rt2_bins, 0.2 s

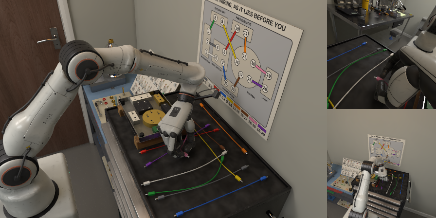R 588 -79 25, 8 -33 -94, -94 -33 4, 0, tips 25 52 154, 26 81 156, 9 63 93, -14 59 83, -31 58 75. Base. Camera 238 -651 740, 34 72 -60, 91 -42 0

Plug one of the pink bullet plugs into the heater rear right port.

0 128 128 128 128 128 128 255 128 128 128 128 128 128 128 128 128 128 128 128 128 127 129 128 128 128
